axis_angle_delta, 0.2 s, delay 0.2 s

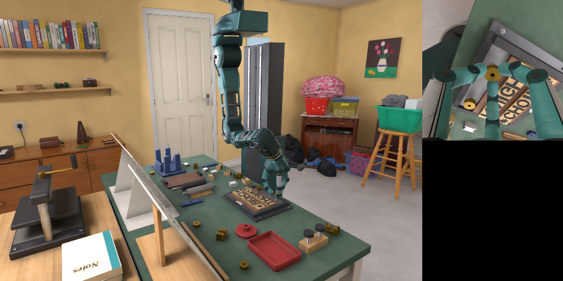R 49 315 53, -1 0 -100, 100 2 -1, 20, tips 0 -19 152, 16 9 153, -16 9 152. Base. Camera 695 1041 526, -43 -86 -26, -89 45 -3

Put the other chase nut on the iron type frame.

position: 3.0 -4.1 1.5; rotation: -0.25 0.15 -0.96 23.2; gripper: 0.6; thumb: 0.0 0.6 -0.3; index: -1.1 -0.2 -0.4; middle: 0.7 -0.2 -0.3
base: 0.0 0.0 0.0
